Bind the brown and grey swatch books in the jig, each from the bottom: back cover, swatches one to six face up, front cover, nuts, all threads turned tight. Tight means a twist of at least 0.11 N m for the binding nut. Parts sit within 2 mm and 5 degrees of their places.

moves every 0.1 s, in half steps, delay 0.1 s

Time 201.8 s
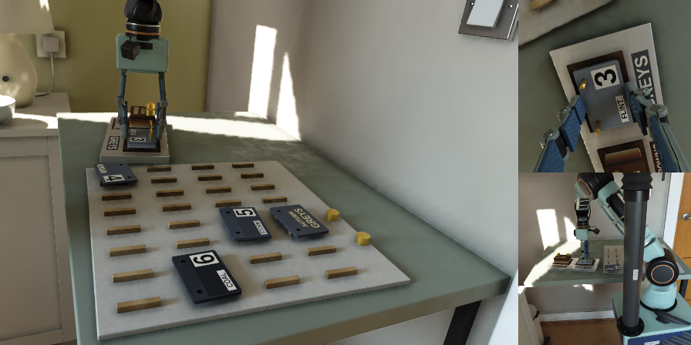C522 R447565463501600500403501476055e384459411

R500500500500500500510
R500500500500500500509
hold
hold
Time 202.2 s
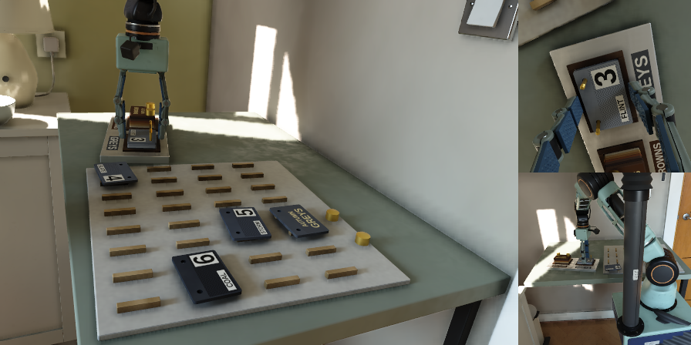C522 R447565463501600500403501476064e384459411

R500492500
R500476500
R500460487
R499452459500498500500
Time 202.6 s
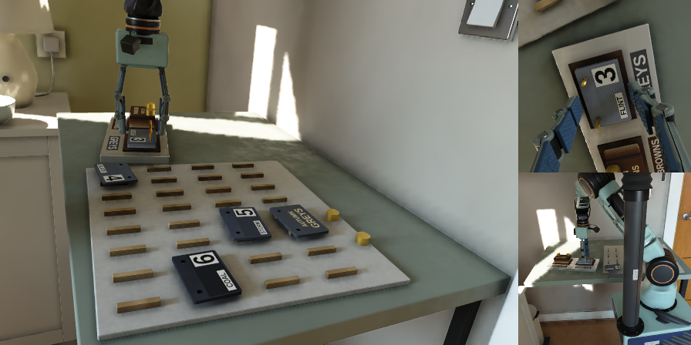C522 R447561463501600500403501476064e384458410

R499458430500492500500
R500480411498486501500
R500496401498482501500
R500504398498480501500
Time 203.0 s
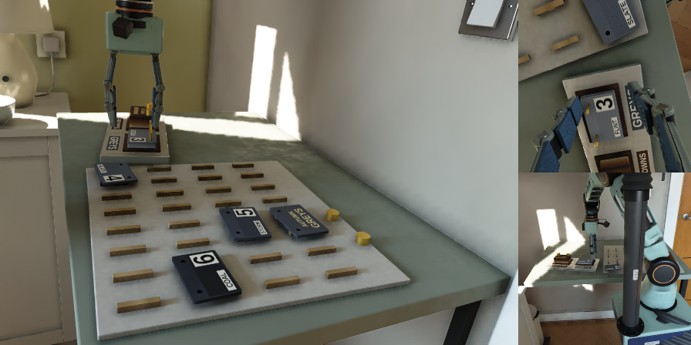C522 R447554444501600501406501467064e385447392

R498510399498478501500
R501522402498478501500
R500532419498482501500e517486449
R500538453497490500500
